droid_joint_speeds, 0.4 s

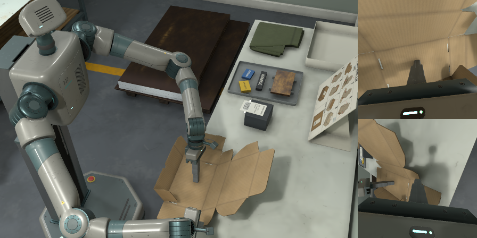R joints 50 42 -42 69 91 -79 15, 707 -306 884, 12 60 -79, -3 -80 -60, 0. L joints 69 15 -90 82 73 -64 61, 632 -54 816, 6 -29 -95, -11 -95 29, 0. Torso joints 765. Base. Camera 897 -1121 2290, -21 68 -71, 97 26 -4

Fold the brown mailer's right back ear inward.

[0.13, -0.43, 0.13, -1.07, 0.19, -0.02, -0.78, 1.00, 0.00, 0.00, 0.00, 0.00, 0.00, 0.00, 0.00, 1.00, 0.000, 0.000, 0.000, 0.000]
